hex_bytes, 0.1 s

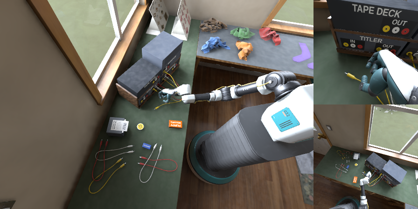R 74 984 575, -37 87 -33, -66 0 75, 11, tips 17 29 106, 17 66 108, 7 43 74, -10 40 66, -21 40 59. Base. Camera 1054, 3 88 48, 100 -3 0

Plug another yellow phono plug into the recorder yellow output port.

7F0800819800800800E30800800800800800800800800800800800800800800800800800800
